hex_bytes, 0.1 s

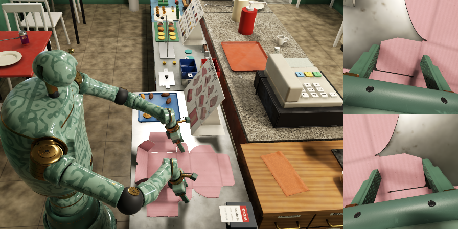R 103 1208 846, 39 92 7, 4 6 -100, 72. L 92 1206 1145, 40 91 -6, 5 -8 -100, 72. Base. Camera 2045, 2 66 76, 100 -3 0

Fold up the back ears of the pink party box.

81480A7DE8008008005CC8108067DF8008008005CC800800800
